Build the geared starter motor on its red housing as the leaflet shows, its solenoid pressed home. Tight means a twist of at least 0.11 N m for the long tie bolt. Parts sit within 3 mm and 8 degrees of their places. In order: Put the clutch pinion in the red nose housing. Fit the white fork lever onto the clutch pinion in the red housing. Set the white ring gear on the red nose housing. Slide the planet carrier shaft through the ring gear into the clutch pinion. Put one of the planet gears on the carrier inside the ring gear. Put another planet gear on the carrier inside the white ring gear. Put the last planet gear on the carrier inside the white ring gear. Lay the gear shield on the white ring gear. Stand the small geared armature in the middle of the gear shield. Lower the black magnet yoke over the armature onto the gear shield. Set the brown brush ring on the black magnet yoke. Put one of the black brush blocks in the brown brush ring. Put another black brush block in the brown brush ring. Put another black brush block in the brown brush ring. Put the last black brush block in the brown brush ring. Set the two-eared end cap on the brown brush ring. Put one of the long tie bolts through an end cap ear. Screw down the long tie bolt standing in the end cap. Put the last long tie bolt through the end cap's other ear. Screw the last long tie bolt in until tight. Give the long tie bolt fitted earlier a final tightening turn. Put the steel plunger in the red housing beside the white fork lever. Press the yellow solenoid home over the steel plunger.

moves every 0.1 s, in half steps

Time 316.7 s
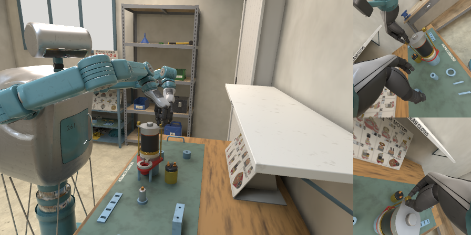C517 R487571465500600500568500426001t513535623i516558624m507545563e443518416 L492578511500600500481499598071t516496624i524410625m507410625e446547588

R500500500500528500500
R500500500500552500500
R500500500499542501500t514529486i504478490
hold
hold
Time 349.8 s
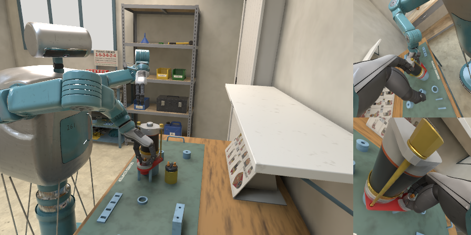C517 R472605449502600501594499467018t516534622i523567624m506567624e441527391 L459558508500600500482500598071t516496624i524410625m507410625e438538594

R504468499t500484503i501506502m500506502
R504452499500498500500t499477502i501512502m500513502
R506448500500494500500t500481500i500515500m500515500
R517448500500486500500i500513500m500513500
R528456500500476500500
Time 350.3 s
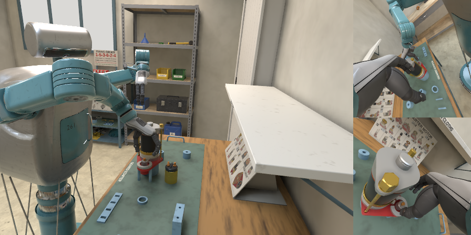C517 R475593449502600501597498474060t515509624i524584626m506584625e437520388 L459558508500600500482500598071t516496624i524410625m507410625e439538594

R535476499500468500500i500503500m500503500
R540496498500464500500e488500476
R540510498499464501500e493510479
R541514499500466500500e496514482
R541518499500466500500e500518483
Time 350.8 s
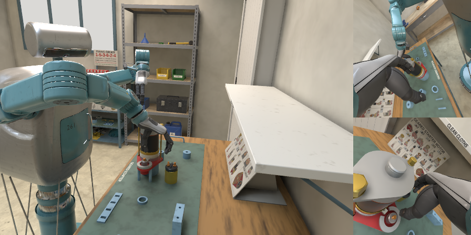C517 R485593449501600501600499505063t515508624i524585625m506585625e435521382 L459558508500600500482500598071t516496624i524410625m507410625e438538594

R541516499500464500500
R541516499499464501500
R541516499500464500500
R538516499500466500500
R537516498499468499500
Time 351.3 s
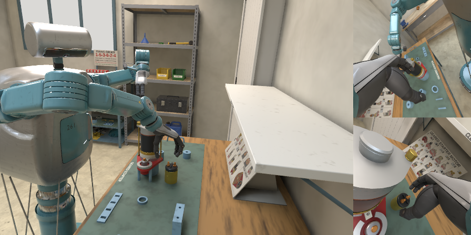C517 R496597448500600501593500536063t515508624i524585625m506585625e435526380 L459558508500600500482500598071t516496624i524410625m507410625e438538594

R530512499499474499500
R520508500500482500500
R510504502500490500500
R503502500
hold
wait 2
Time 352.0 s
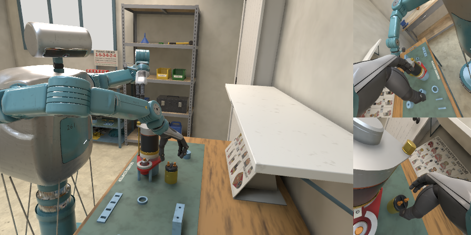C517 R499599448500600500588500547063t515508624i524585625m506585625e436529381 L459558508500600500482500598071t516496624i524410625m507410625e438538594

R500516500
R500532500e504514501
R500544500e507520504
R501544499e506520503
R501534499e504518501
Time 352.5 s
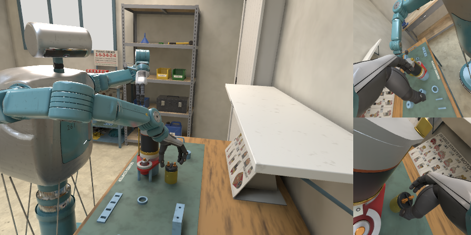C517 R499607448500600500588500547063t515508624i524585625m506585625e438533382 L459558508500600500482500598071t516496624i524410625m507410625e439538594

R499524499e504510504
R499514501e501506501
hold
R500500500
Rt500504500i500497500m500497500
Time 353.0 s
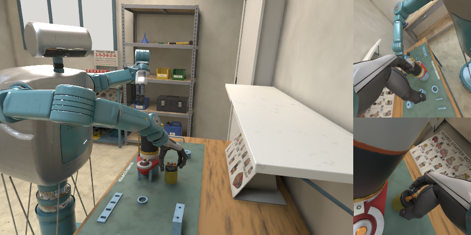C517 R499610448500600500588500547062t515508624i524585625m506585625e438534382 L459558508500600500482500598071t516496624i524410625m507410625e438538594

Rt500507500i500495500m500495500
Rm500495500
Rt500505500i500495500m500495500
Rt500504500i500495500m500495500
Rt500504500i500495500m500495500
